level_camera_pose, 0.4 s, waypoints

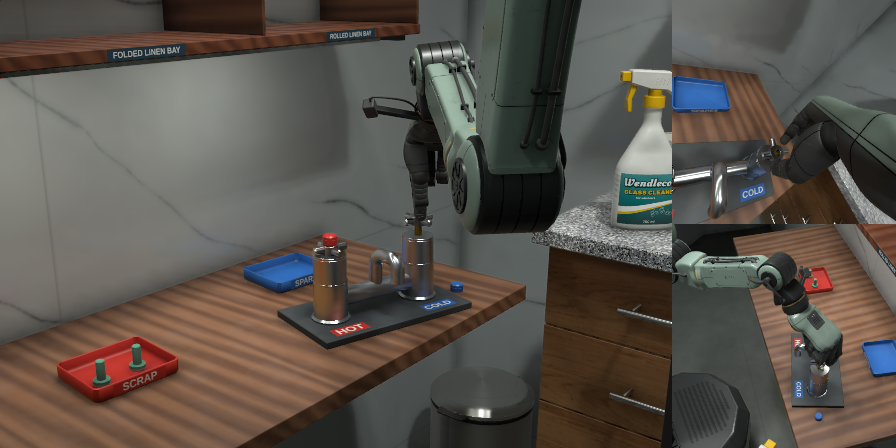R 131 348 1267, 0 100 0, 7 0 100, 17, tips 20 31 149, 21 82 150, 9 53 79, -14 51 70. Camera 517, 0 29 96, 100 1 0
R533587567500600500507500600017t500500500i500500500m500500500r500500500

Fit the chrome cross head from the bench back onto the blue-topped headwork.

R533587567500600500481500598017i499500500m500499509r500498508
